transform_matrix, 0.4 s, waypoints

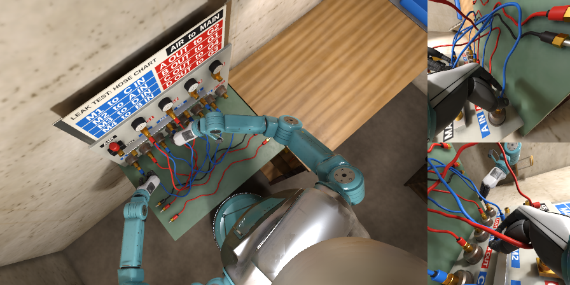R 565 28 1037, 53 9 -84, 7 99 15, 11, tips 15 29 124, 15 65 126, 6 44 74. L 539 242 932, 69 10 -72, 0 99 14, 12, tips 15 -28 124, 15 -66 125, 7 -44 74. Base. Camera 236 106 2104, 19 -16 -97, -64 -77 0
right matrix: -0.843 0.074 0.532 0.565 0.142 0.986 0.088 0.028 -0.518 0.150 -0.842 1.037; gripper: 0.011; thumb: 0.015 0.029 0.124; index: 0.015 0.065 0.126; middle: 0.006 0.044 0.074
left matrix: -0.727 0.004 0.686 0.539 0.097 0.991 0.096 0.242 -0.679 0.137 -0.721 0.932; gripper: 0.012; thumb: 0.015 -0.028 0.124; index: 0.015 -0.066 0.125; middle: 0.007 -0.044 0.074
base: 0.000 0.000 0.000

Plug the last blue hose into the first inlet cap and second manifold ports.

right matrix: -0.844 0.075 0.532 0.565 0.142 0.986 0.088 0.029 -0.518 0.150 -0.842 1.037; gripper: 0.012; index: 0.015 0.066 0.125; middle: 0.006 0.044 0.073
left matrix: -0.728 0.005 0.686 0.537 0.097 0.991 0.097 0.243 -0.679 0.137 -0.721 0.932
